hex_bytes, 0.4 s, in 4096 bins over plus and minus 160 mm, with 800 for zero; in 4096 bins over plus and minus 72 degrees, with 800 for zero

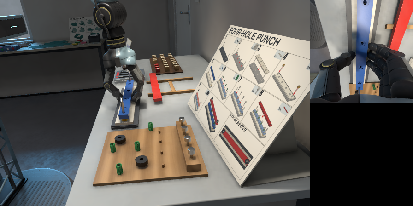R -126 311 806, 7 100 0, 100 -7 4, 33, tips 0 -29 175, 30 27 178, 0 27 178, -30 27 178. Base. Camera 360, -3 40 91, 100 8 0

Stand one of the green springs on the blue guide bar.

8008037DB800800800BDA8008008008008008008007EF8008007EF800800800800
